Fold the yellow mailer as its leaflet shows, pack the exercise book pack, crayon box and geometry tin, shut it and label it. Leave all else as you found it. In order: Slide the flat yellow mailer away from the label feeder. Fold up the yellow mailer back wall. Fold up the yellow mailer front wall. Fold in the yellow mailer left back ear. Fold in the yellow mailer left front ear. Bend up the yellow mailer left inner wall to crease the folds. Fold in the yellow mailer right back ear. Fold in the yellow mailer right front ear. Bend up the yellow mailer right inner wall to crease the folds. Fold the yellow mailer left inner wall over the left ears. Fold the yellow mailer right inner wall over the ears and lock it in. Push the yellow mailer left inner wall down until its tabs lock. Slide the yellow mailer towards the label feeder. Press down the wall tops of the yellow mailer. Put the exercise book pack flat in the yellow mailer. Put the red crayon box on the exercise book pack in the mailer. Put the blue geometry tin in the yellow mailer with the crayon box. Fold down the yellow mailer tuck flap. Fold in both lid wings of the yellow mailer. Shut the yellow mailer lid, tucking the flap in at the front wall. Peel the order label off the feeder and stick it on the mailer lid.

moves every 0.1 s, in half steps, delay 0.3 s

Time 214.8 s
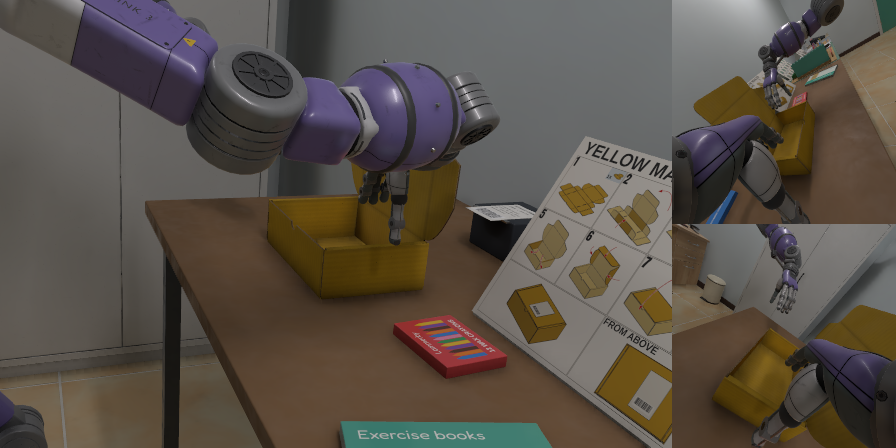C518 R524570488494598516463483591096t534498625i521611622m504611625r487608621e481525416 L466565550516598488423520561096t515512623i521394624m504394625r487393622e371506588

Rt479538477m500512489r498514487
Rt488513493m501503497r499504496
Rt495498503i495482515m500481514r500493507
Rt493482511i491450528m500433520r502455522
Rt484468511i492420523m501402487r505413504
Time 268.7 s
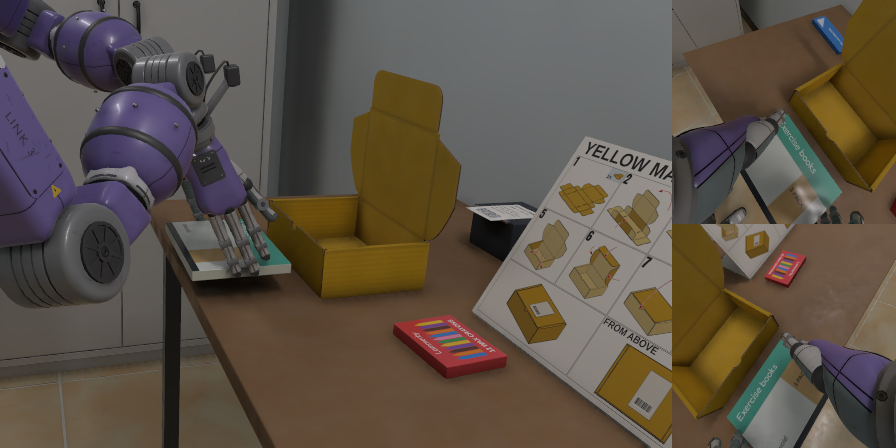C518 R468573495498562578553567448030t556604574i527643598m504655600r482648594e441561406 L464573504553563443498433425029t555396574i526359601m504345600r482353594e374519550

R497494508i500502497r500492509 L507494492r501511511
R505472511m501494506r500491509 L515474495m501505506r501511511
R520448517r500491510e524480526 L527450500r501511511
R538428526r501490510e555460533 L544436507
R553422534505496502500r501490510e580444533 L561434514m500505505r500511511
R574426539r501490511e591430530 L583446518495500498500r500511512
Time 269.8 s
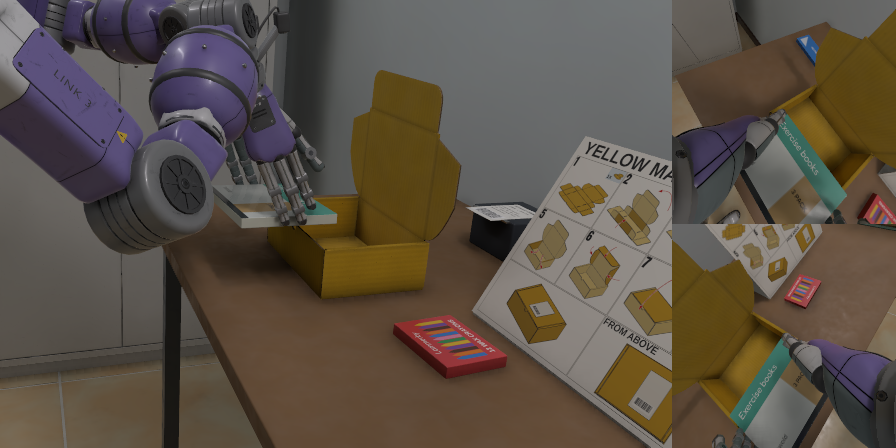C518 R486554501497563578554566448029t555604574i526641600m505654601r483647595e462545414 L481557510553563443499434425028t555396574i526359600m504347602r482354596e388517550

R567486544e522448525 L582516516r502510510
R558502538e518456518 L573526512r502511511
R540526529m499494506e509478509 L553536507r503512511
R518548522r499488512e504498498 L530542501m502504505r503511510
R501554520r499487512e497510495 L514544497r503512511
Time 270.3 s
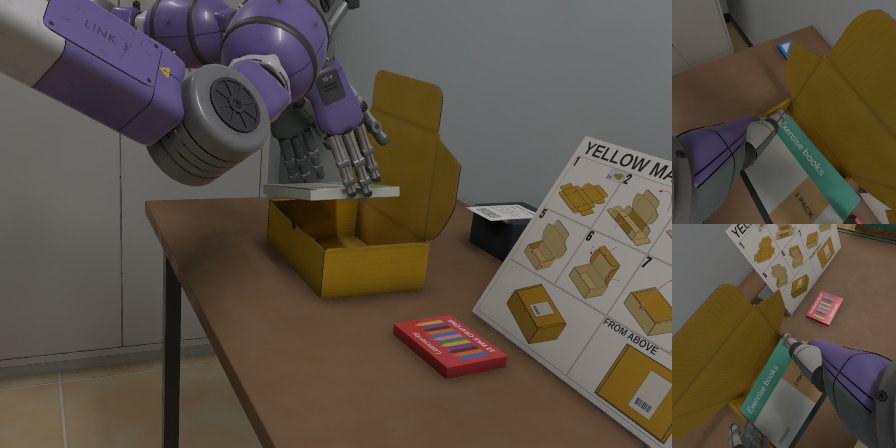C518 R507546510497564577554566448028t555604574i526641600m505653602r483646596e473529421 L503558518552563443499433426028t555396574i526359600m504347602r481354596e404519544

R494546519m499495505e492514497 L507540496m501503504
R488542520 L504538498
R486540521e490512503 L501536497m501503503
R488536520m500496504r499488512e496504502 L503532496m501504504
R489534519e496504502 L503530496
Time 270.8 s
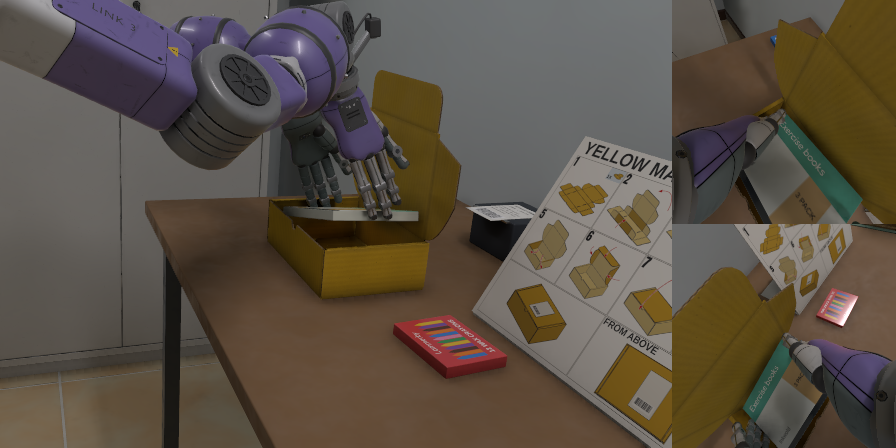C518 R514556513498564577554566448028t555604574i526641600m504652603r483645597e474526421 L509570521553563443499433426028t555396574i526359600m504347602r482355597e409523540

R490530516m500497504r499488512 L504524494m501503503
R489524514 L504522491i500500499r502512511
R489514514 L505526488r502512512
Rm500497503 L506530490i500500499r502512512
L504524495i501496495
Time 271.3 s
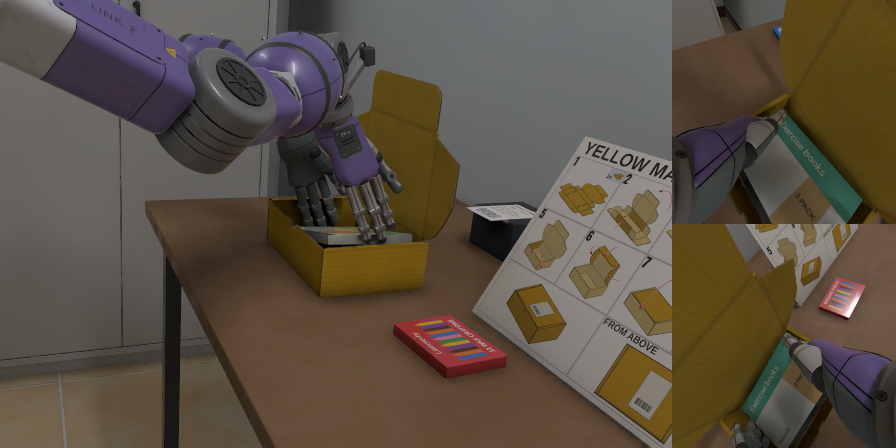C518 R513566515497564577554566448028t555604574i526641600m504652603r482645597e473527422 L508579524553563443499433426028t555396574i526359600m504347603r482355597e407526539

R493502513 L501524502m500501502r501511510
R497502511 L499524507m499500500r500509509
R499500507 L497524511i500496495m499500500r500508508
R502498499m500498502 Lm498500500
R504496494r500489509 Lm497500499r498507506
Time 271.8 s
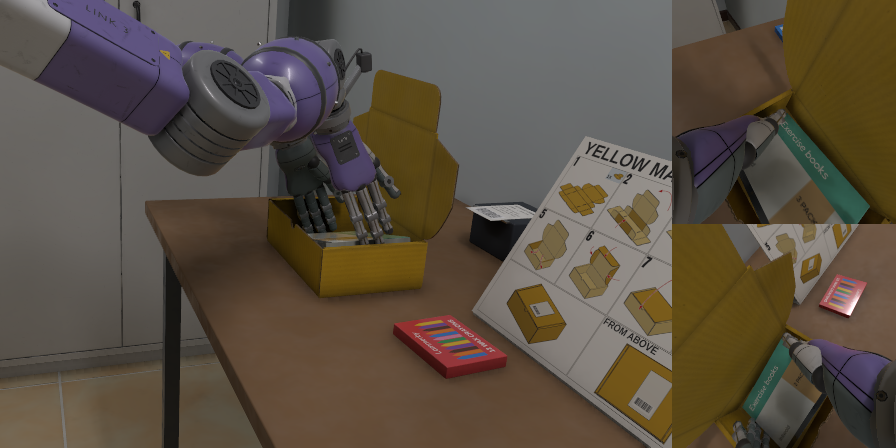C518 R512567515498563577555566448028t555604574i526641600m505652603r482645598e472528422 L508582524553565445500435424026t555396574i527360602m506349605r484358601e408527538

R506492490m500502498r500490508 Lm496499498r497504504
R506488490m500503497 L497518499m495498497r496503503
R506478495r501496504 L496498502m495496495r496504504
R505468497m500503497r500509493 L496474505m494495494r495503503
R501456502r500510491 L496450506m495495494r495502502
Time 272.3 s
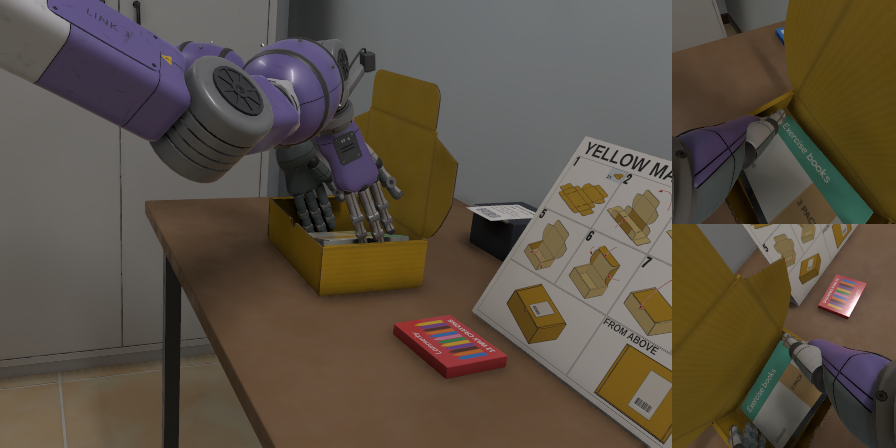C518 R513566513497562578554567449027t555604574i526641600m504650606r482637605e473529419 L508583526553566446500436423026t555396574i526359600m507352607r486359602e408527538

R497454504m500502497r500508492 L499434503m498495494r498498498
R499460503m500500499r500505495 L498426501m500497497r501497496e496468518
R500472500 L500420500m501498498r502495495e498464519
R500482500 L499414503m502499499r502496495e502464517
R500486500 L499416503m502501502e502468513
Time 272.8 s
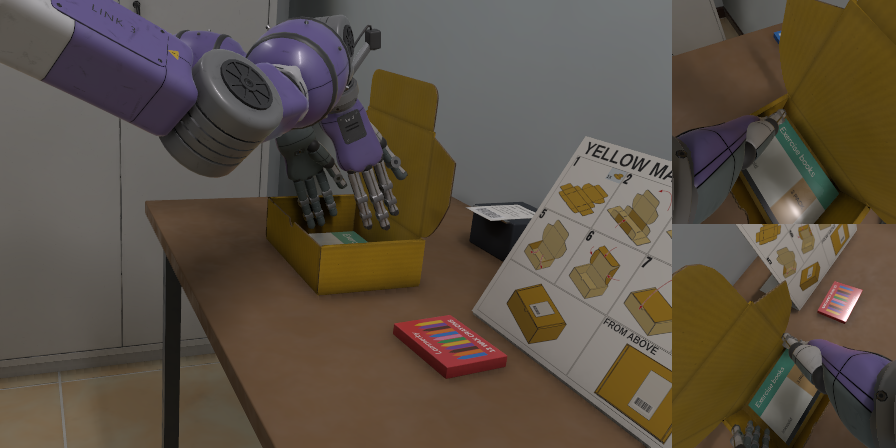C518 R513559512496561579554568450029t555604574i526641600m504653602r482641602e475526419 L508576526553562443498433426028t555396574i526359600m501347602r480361604e406525540

L500446500m502502502
Lr500499499
L500500500m501501501
L501500502
hold
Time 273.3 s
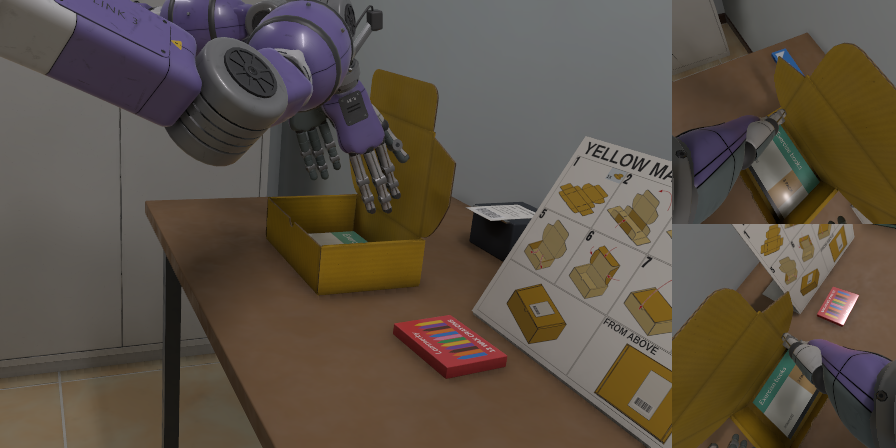C518 R513552513496561579554568450029t555604574i526641600m504653601r482645598e476524419 L507554526554561442498432426029t555396574i526359600m503346601r482356598e406516544

hold
R508514462503458505500 L484510522503534496500
R513528424507418510500e530514409 L468518543505566493500
R513534394517400503500e528522383 L457522549508582489500
R504530385526400489500 L452520542510584484500
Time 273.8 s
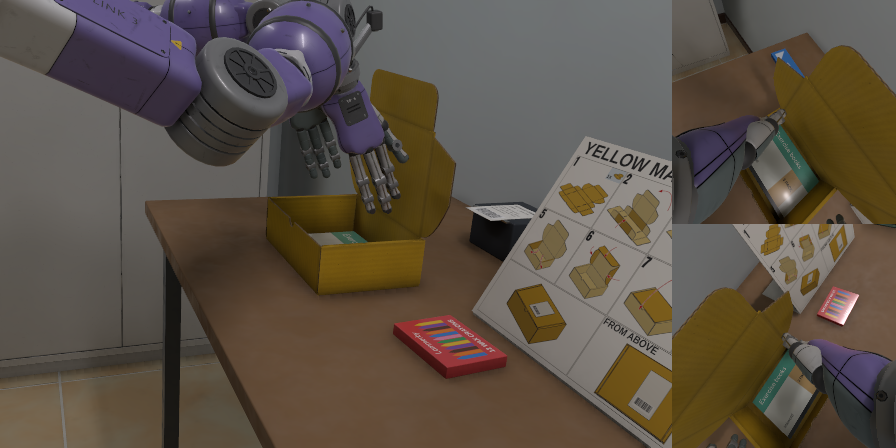C518 R513552513496561579554568450029t555604574i526641600m504653601r482645598e476524419 L507554526553561442498432427029t555396574i526359600m504346602r482355597e406516544

R496528378529410474500 L448518534511582478500
R490522379531420464500 L446516525513578473500
R484518380529430456500 L443516516515578468500
R480516382526436451500 L439516509518574464500
R476514382523440448500 L435514500521572462500
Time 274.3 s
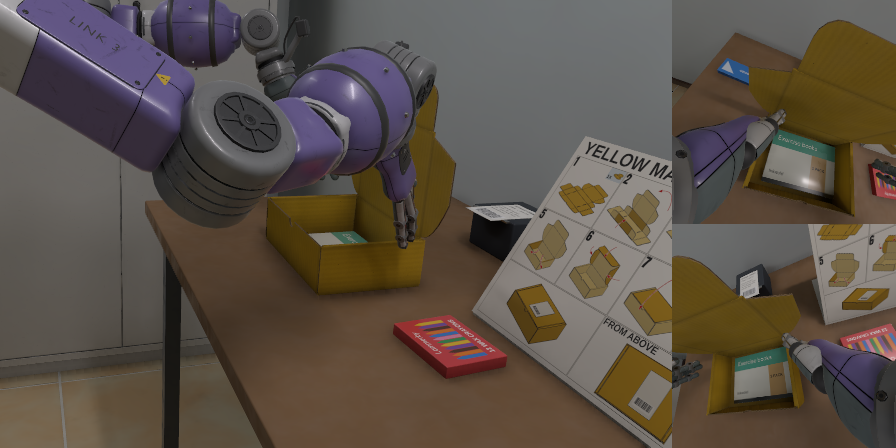C518 R512560484440554559576563520029t555604574i526641600m504653601r482645598e480530392 L494560536510563423439443445029t555396575i526359600m504347602r482355597e400517547

R472512379518442443500 L429512493522570460500
R469508379517446440500 L427510484525568456500e433500509
R468506380513448442500 L424510478526566455500e426494509
R466506380511448443500 L420510471528564454500e419488508
R465508379508448442500 L417510464529562451500i500501500
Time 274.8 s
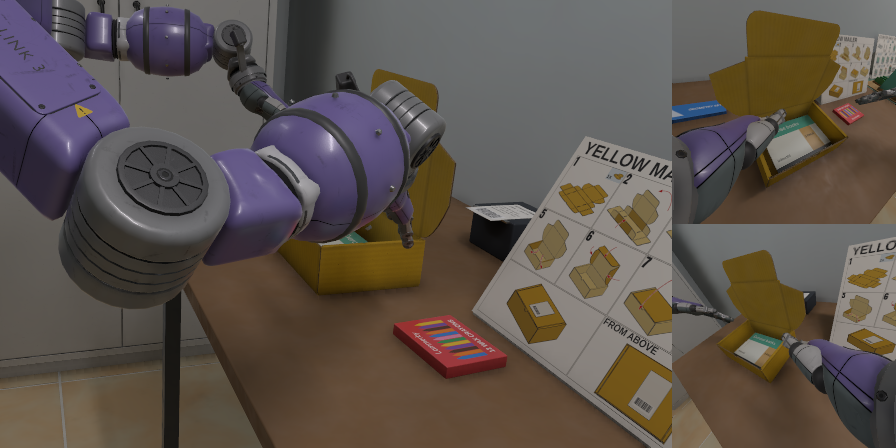C518 R505564452444574537569517570029t555604574i526641600m504653601r482645598e471535362 L476564538487577438403477492029t555396575i526359600m504347602r482355597e389520548

R463508380508448440500 L413508457531560451500
R461506380507450443500 L412506451532558452500
R464506390505454448500e445416418 L418506450531552455500i501495494
R469506399504456455500e463386431 L426506452527544461500
R476506422502466465500e486382455 L443506464521534471500
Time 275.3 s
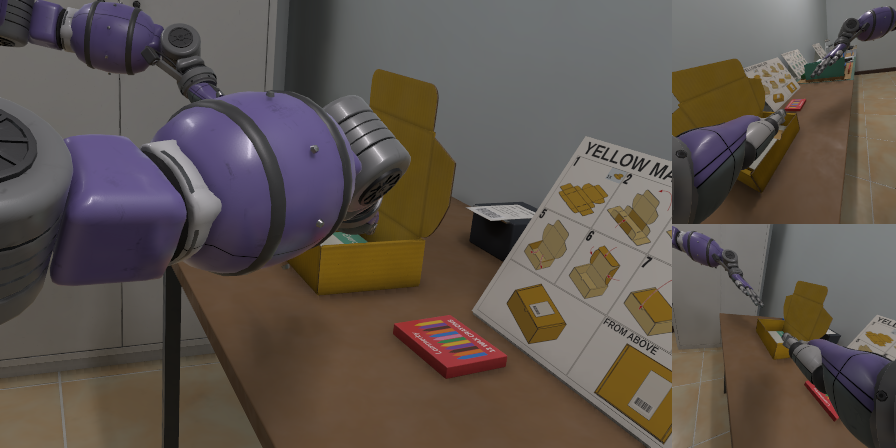C518 R497566421477594526529482594029t555604574i526641600m504653601r482645598e455527334 L455566530498594467412514545027t555396575i526362604m504347602r482355597e366515551

R488502459500482482500 L470504481511520486500
R498502487 L493502495502506495500
R502500499
L500502500500500500500
hold
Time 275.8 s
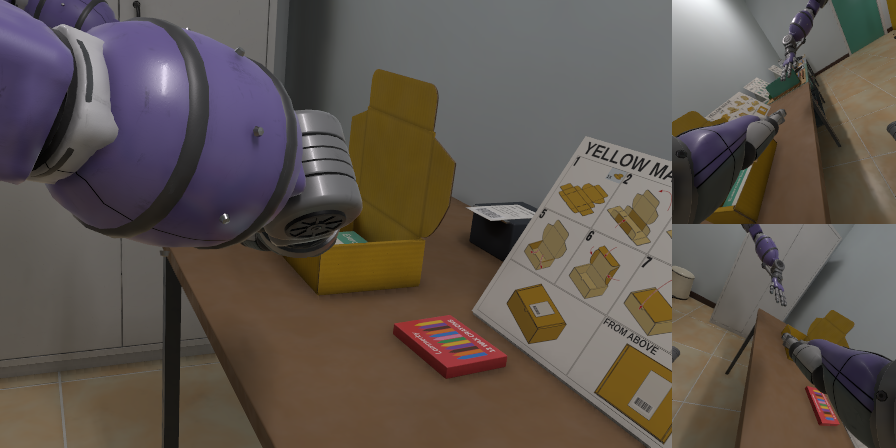C518 R492567402499597525496475597029t555604574i526641600m504653601r482645598e447502319 L442567522516597483435524572028t555396575i527360601m504347602r482355597e352500551

L498500501
hold
L500500500
B501502500
B503506500
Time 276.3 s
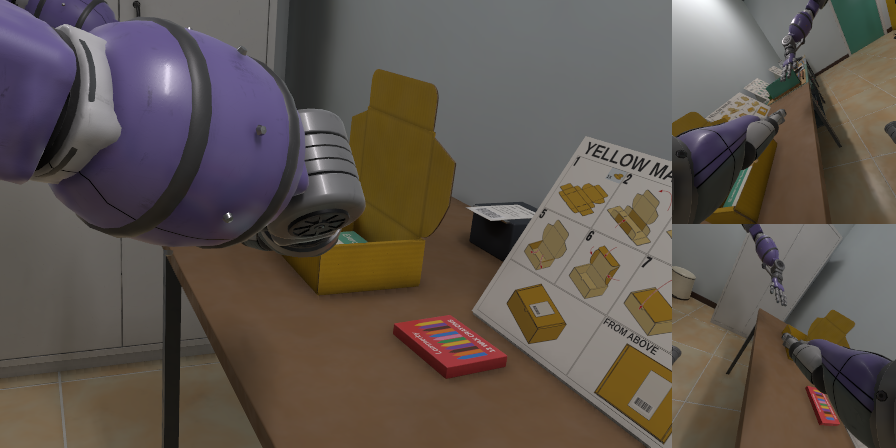C518 R492567402499597524496476597029t555604574i526642600m504653601r482645598e447502319 L442567522517597482434524572028t555396575i527360601m504347602r482355597e352499551

B505512500
B508518499
Li500497496 B511524499
B513529499
B515533499
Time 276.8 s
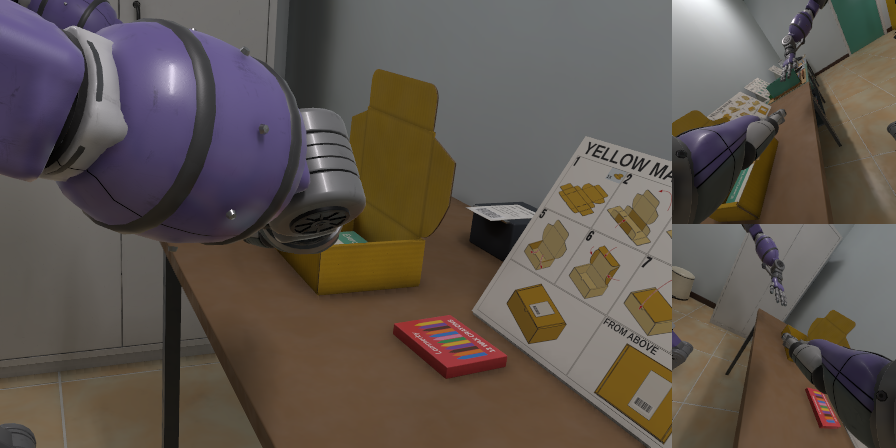C518 R492567405498597524496476597029t555604574i526642599m504653601r482645598e447502321 L442567525516597483434524572028t555396575i527360601m504347602r482355597e352499554

B516535499
B516536498
B516536498
B516534499
B514530499
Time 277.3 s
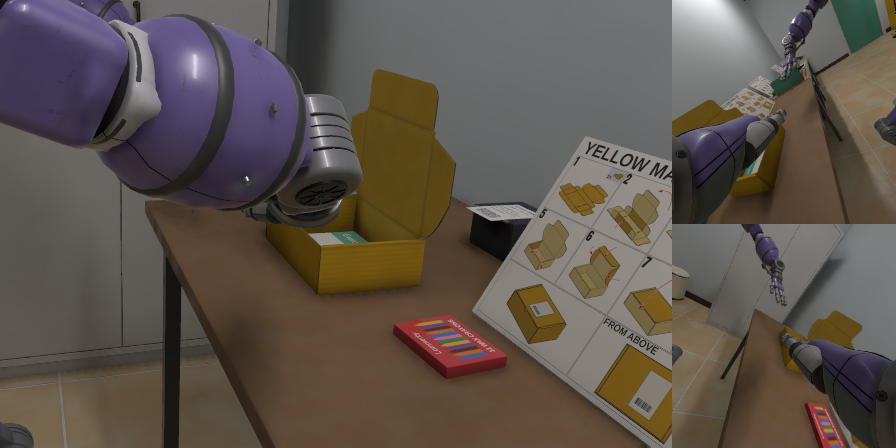C518 R492567423499597524496476597029t555604574i526642599m504653601r482645598e447502338 L443568543516597482435524572028t555396575i526359601m504347602r482355597e353499571

B512526499
B509521499
B506515500
B504509500
Ri501502497
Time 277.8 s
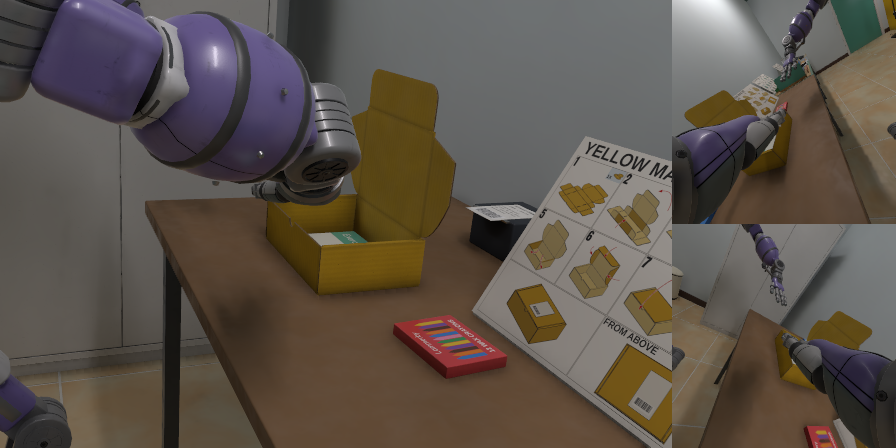C518 R493567439499597524497476597029t555604574i526642599m504653601r482645598e447502356 L444568559516597482435524572028t555396575i526359601m504347602r482355597e355499589

hold
hold
hold
hold
hold
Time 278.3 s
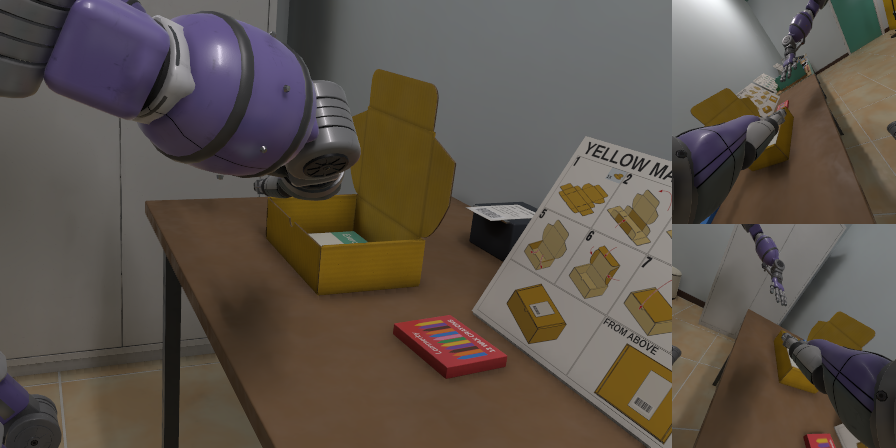C518 R493567443499597524497476597029t555604574i527641600m504653601r482645598e448502361 L444568564516597482435524572028t555396575i526359601m504347602r482355597e355499594

hold
hold
Lt509506503i500501501m500502502
Lt523530519i498512511m500511510r501505505
Lt516559537i496521517m500527519r502513512
Lt483583545i496528518m500539519r504529520
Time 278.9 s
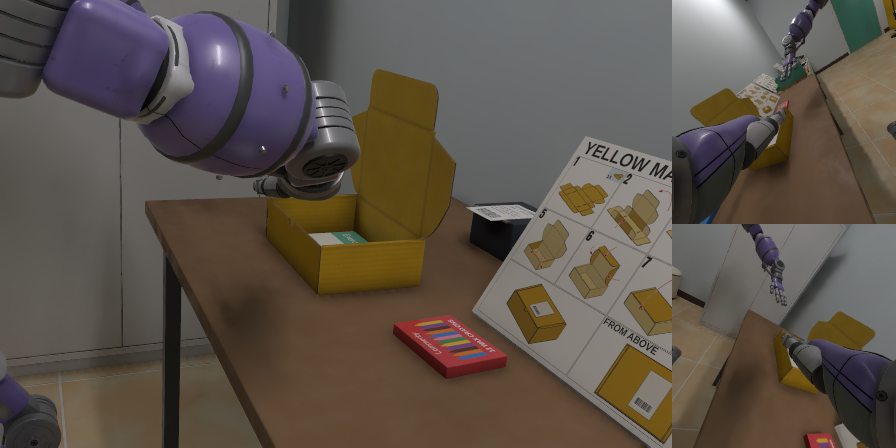C518 R493567443499597524497476597029t555604574i527641600m504653601r482645598e447502361 L444568564516597482435524572028t555396575i526359600m504347602r482355597e355499594

Lt445585531i497521511m500531512
Lt448554514m500518505r503517509
Lt469531499m500508501r502512505
Lt491513497
Lt493506498r500505502
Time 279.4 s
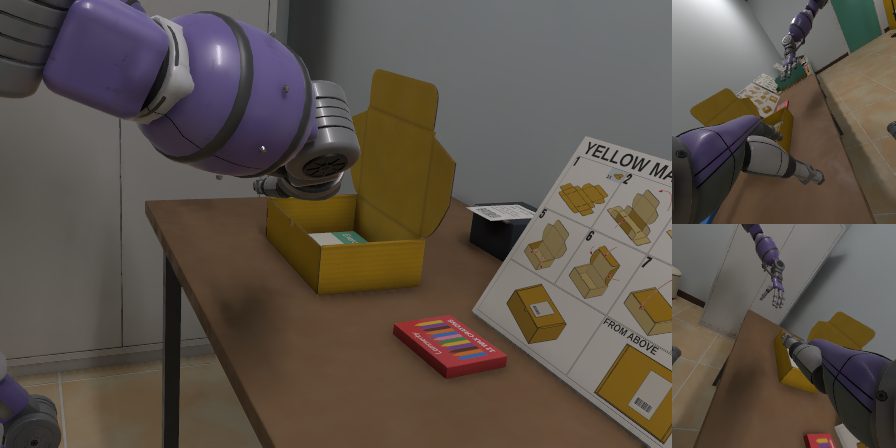C518 R493567443499597524497476597029t555604574i527641600m504653601r482645598e447502361 L444568564516597482435524572088t539493626i522392623m505388625r486383618e355499594

Ri500502497
Rt509494503i499499501m500498502
Rt523470519i497488512m500488511r501498502
Rt516441537i496477518m500476518r503484514
Rt483417545i496476516m500467517r504477517
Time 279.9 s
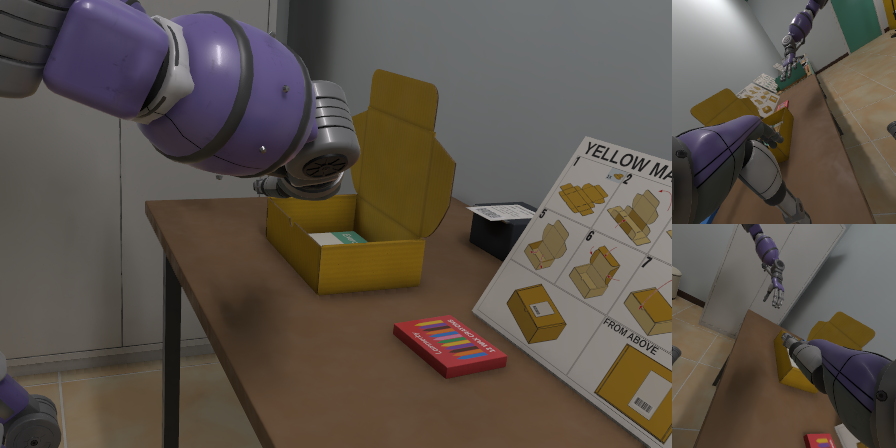C518 R493567443499597524497476597029t555603574i527641600m504653601r482645598e447502361 L444568564516597482435524572096t516512623i521394624m505394625r487393622e355499594

Rt445415531i497478511m500471512r504475516
Rt448446513m500479506r503478510
Rt469469499m500488503r501485506
Rt490487497
R502500504t493500500i500501500m500496500r500495501 L504500498t500498501i500507502m499502500r500503500
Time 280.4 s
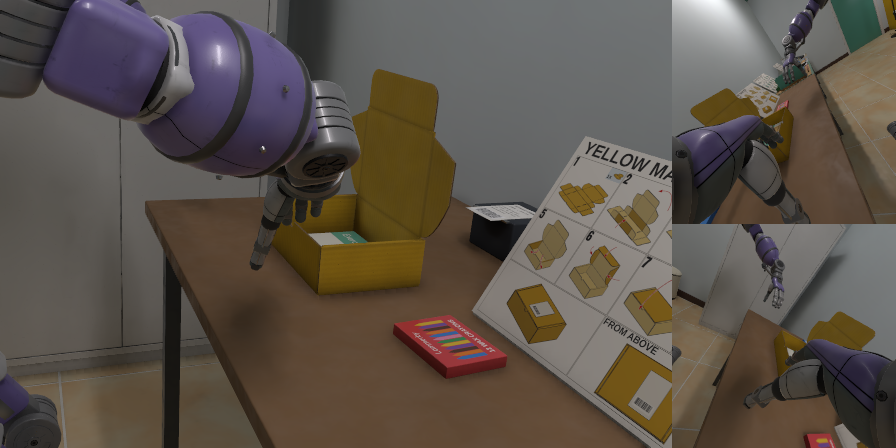C518 R493567443499597524497476597081t551518624i521609623m504618622r486622616e447502361 L444568564516597482435524572096t515512623i521394624m505394625r487393622e355499594

R510498529497494499500t494510501i500495500m500492500r500491500 L528498488503506501500t500493501i500513502m499508500r500508500
R521496559493490499500t496515501i500491500m500488500r500488500e518614545 L557494475506510504500t500488501i500516501m500512500r500512500
R533494582490486498500t499511500i500490500m500488500r500488500e538626570 L581494470508514507500t500487501i500511500m500512500r500511500
R539496594487484497500t500509499i500491499m500488500r500487500 L595496467511516508500i500510500m500512500r500511500
R544500599487482496500t500510500i500490500m500488500r500488500 L601500464511518508500i500511500m500512500r500512500
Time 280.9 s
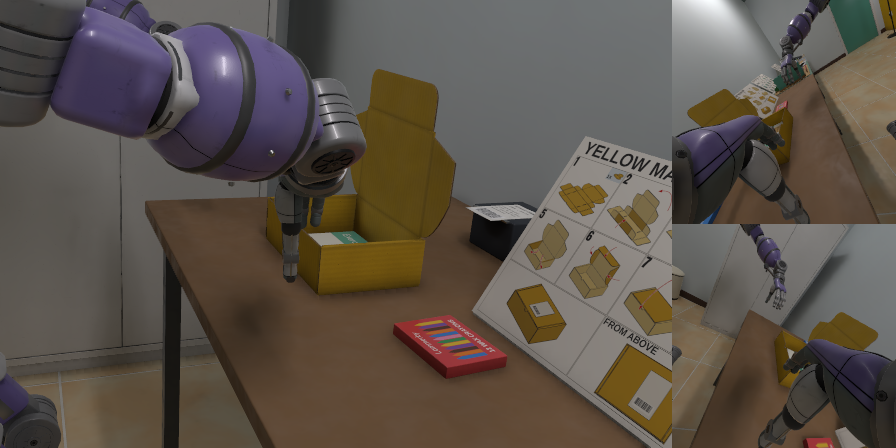C518 R494567447498597523494477597088t516496625i521598626m504601625r487601621e448507362 L447567562515597483437523574091t515508624i521404626m504399625r487399622e356503594

R546502600487482496500t500513500i500490500m500488500r500488500 L602502466512518505500t499497498i500511500m500512500r500512500
R546506595488482495500t500512500i500488500m499488500r500488500 L600506467512518505500t499492499i500511500m500512500r500512500
R549510596488480495500t500510500i500489500m499488500r500488500 L601512469513520507500t500490500i500505500m500512500r500512500
R552518593487480496500t500499500i500499500m500499500r500495500 L601518473513520507500t500489500i500506500m500505500r500505500
R554524589487480496500t500506499i500496499m500498499r500495500 L599526479513520507500t500489500m500505500r500505500
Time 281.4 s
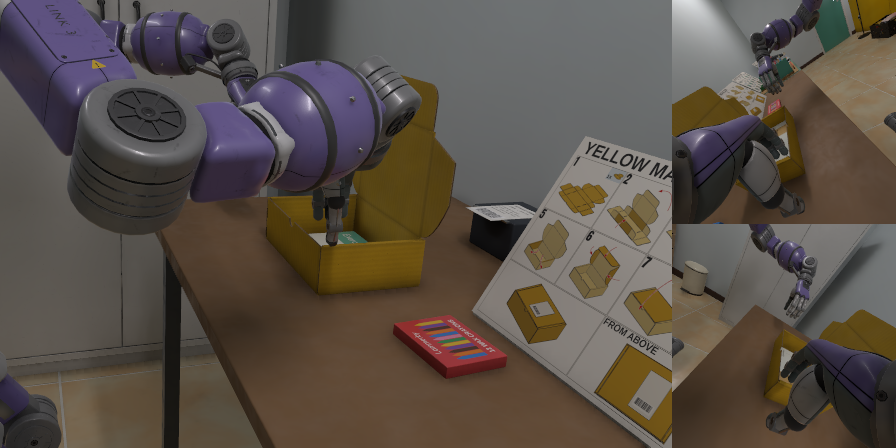C518 R504567468497599513481487597056t515512625i521583626m505583625r487583621e464531385 L469567555507599489447513583062t515496625i521421626m504417625r487417622e382526589

R543522570488484495500t500502500i500495500m500496500 L579522482512516505500t500493500i500502500m500501500r500504500
R522512538494490496500t500504500m500495500 L542512490t500497499i500504499m500504499
Rt500499500i501500500m500499500 L511502499502502499500t500499500i500501500m500502500
Rt500509498i500496499m500498499 Lt500499500i500501500m500501500
Rt500501500i500499500m500498500 Lt501492499i500504499m500501500
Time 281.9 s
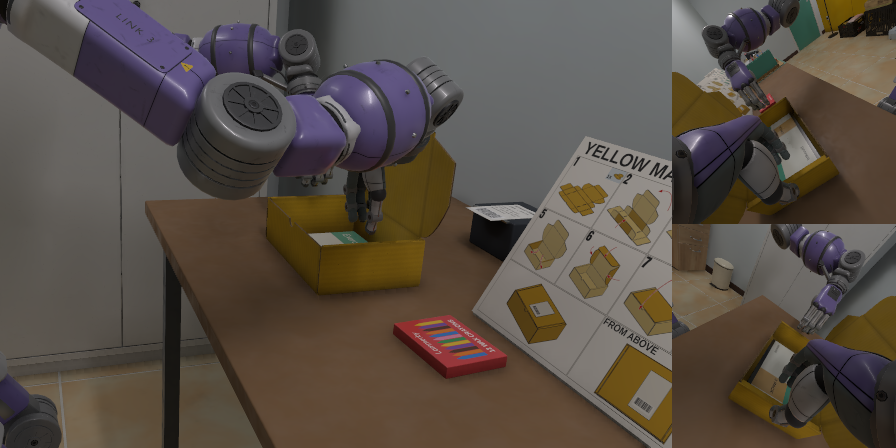C518 R517572491499600501463499593036t515522624i521572625m504574625r487571622e479531417 L494572548499600499462501592036t515480624i521429626m504429625r487428622e415528577

Rt500505499i500496499m500499500 L500502500t500499500i500499500m500499500
Rt500497501i500501501m500500501 Lt500497500i500501500m500501500
R502502499i500502500 L502502499t500501500i500497500m500499500
Li500499500
Ri500501500
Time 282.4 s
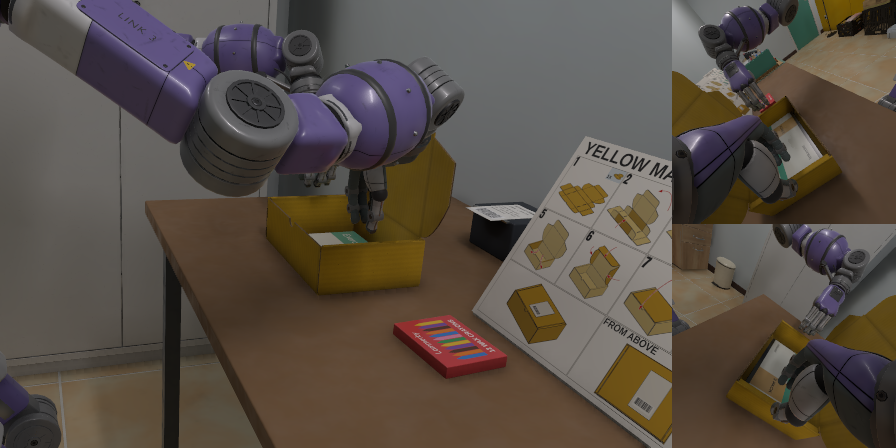C518 R518572492500600500462500593027t515527624i521567625m504570625r487570621e479531419 L495572548500600500463500593030t515476624i521432625m504430625r488430622e417528576

hold
hold
R502538499t500502500i500499500m500499500r500498500 L501538502r500501500
R503570501t500507499i500496499m500497499r500497500 L503572501t500496500i500502500m500501500r500503500
R503568501t500502500i500499500m500499500 L500582500t500499500m500502500e501522484
R502538499t500507498i500496499m500497499 L502564499t500499500i500501500m500501500
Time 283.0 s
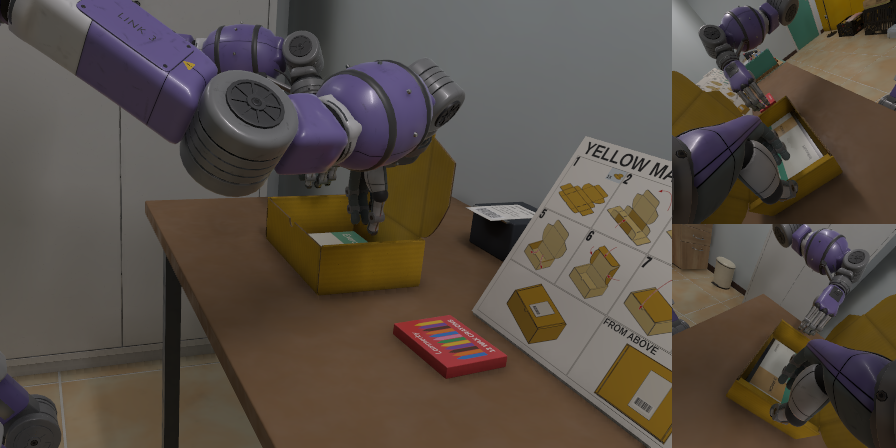C518 R518573492500600500462500593031t515524624i521570625m504570626r487570621e479531419 L495573548500600500463500593031t515476624i521431625m504430625r488430622e417528576

R500522500t500499500i500499500m500498500 L500554500t500492498i500505499m500503499
R498520501t500503500i500498500 L500550500t500501500i500501500m500500501
Rt501509498i500496499m500498499 L500532500t500495499i500504499m500502499
R500506500t500497500i500500501m500500501 L500512500t500503502i500499501m500501501
Ri500502501m500501501 Lt500498500i500501500m500501500
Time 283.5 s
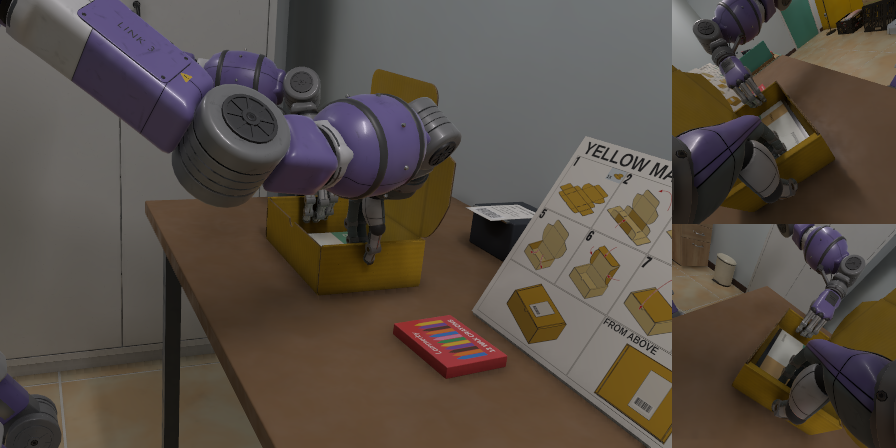C518 R518585492500600500462500593021t515530623i521566625m504567625r487567621e477535421 L496590548500600500463500593025t515473623i521433625m504432625r488433622e418533571

Rt499497502i500500501m500499501r500497500 Lt501492498i500505499m500503499r500505500
Ri500494500m500494500r500495500 L500500500t500497500i500504500m500504500
Rt500504501r500495500 Lm500504500r500506500
Rt500505500i500494500m500494500r500495500 Lt499501502i500502501m500504501r500506500
Rt500506500i500494500m500494500r500495500 Lt499498501i500504500m500505500r500506500
